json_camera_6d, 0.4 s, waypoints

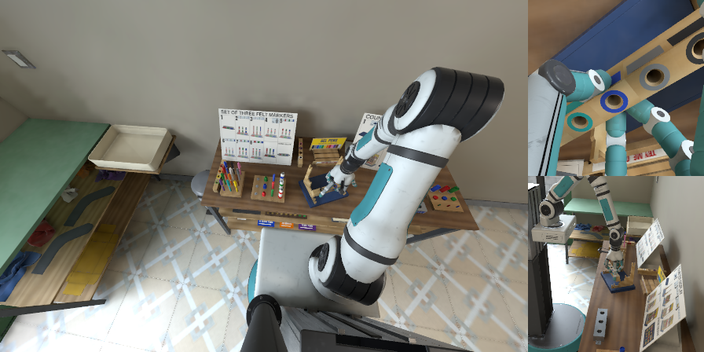R 355 46 902, -1 51 86, -30 -82 49, 20, tips 0 -20 146, 89 -29 145, 10 13 146, -10 14 145, -98 -31 142. Base. Camera 902, 0 -51 -86
{"arm": {"position": [0.355, 0.046, 0.902], "rotation": [-0.954, 0.256, -0.159, -0.301, -0.820, 0.487], "gripper": 0.020, "thumb": [0.000, -0.020, 0.146], "index": [0.089, -0.029, 0.145], "middle": [0.010, 0.013, 0.146], "ring": [-0.010, 0.014, 0.145], "little": [-0.098, -0.031, 0.142]}, "base": [0.000, 0.000, 0.000]}

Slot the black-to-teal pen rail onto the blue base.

{"arm": {"position": [0.355, 0.050, 0.909], "rotation": [-0.956, 0.244, -0.163, -0.293, -0.805, 0.516], "gripper": 0.004, "thumb": [0.000, 0.005, 0.131], "index": [0.089, -0.029, 0.145], "middle": [0.016, -0.006, 0.139], "ring": [-0.015, -0.003, 0.138], "little": [-0.100, -0.032, 0.140]}, "base": [0.000, 0.000, 0.001]}
